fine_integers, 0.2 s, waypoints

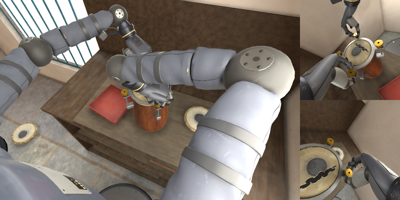R 468 -65 296, 0 0 -100, 51 -86 0, 21, tips 17 29 124, 24 65 125, 6 66 124, -10 43 56, -22 42 51. L 611 81 296, 0 0 -100, 24 97 0, 26, tips 16 -26 124, 24 -67 125, 7 -67 126, -10 -40 66, -22 -40 59. Base. Camera 143 -209 789, 53 29 -80, 43 -90 -4
46848,-6457,29565,-30278,-8254,-9,2127,1748,2905,12409,2367,6463,12485,584,6599,12434,-1042,4325,5600,-2179,4188,5059,61086,8129,29554,-3832,-31142,19,2612,1550,-2606,12441,2352,-6697,12539,672,-6737,12557,-978,-4035,6562,-2198,-3953,5877,0,0,0

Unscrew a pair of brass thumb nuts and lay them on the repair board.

46769,-6448,29551,-30864,-5623,-3,640,1796,3310,12317,2265,6051,12379,583,6365,12350,-973,4280,5581,-2104,4107,5121,61127,8034,29618,-6570,-30670,-34,2570,1539,-2636,12435,2445,-6639,12533,671,-6742,12554,-980,-4044,6522,-2181,-4001,5847,73,1,6
